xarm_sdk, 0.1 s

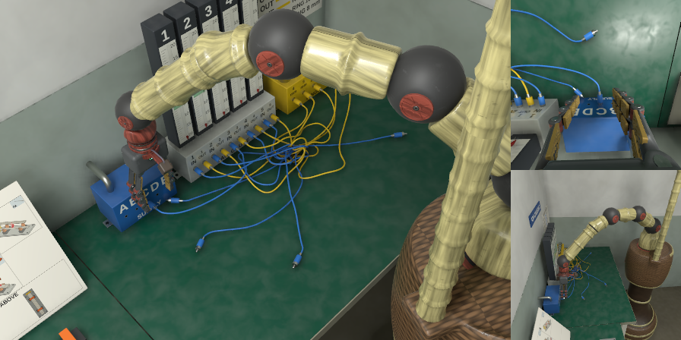R 581 544 100, 6 2 -100, -39 92 0, 70. Base. Camera -396 584 1186, 64 -20 -74, -36 -93 -6
arm.set_servo_cartesian([580.7, 544.4, 100.4, 180.0, 3.5, -157.0])
arm.set_gripper_position(451)
base.move(0.0, 0.0, 0.0)

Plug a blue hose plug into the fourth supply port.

arm.set_servo_cartesian([580.4, 544.4, 100.5, 179.9, 3.4, -157.0])
